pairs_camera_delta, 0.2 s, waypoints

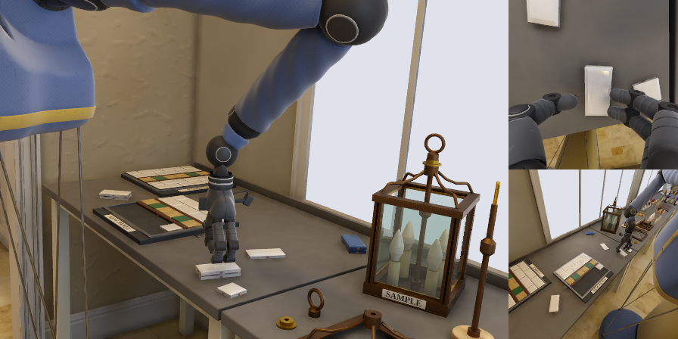R -93 214 1344, -7 97 23, 34 23 -91, 47, tips 0 -36 159, 15 34 160, -15 34 160. Base. Camera 553, 6 -97 -22

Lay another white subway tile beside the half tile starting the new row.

position x=+4 y=+9 z=-4 rotation rx=+0.2 ry=-2.9 rz=-0.6 grip=-1 thumb thumb_x=+0 thumb_y=+0 thumb_z=+0 index index_x=+0 index_y=+0 index_z=+0 middle middle_x=+0 middle_y=+1 middle_z=+0 | base forward=+0 left=+0 turn_left=+0.0
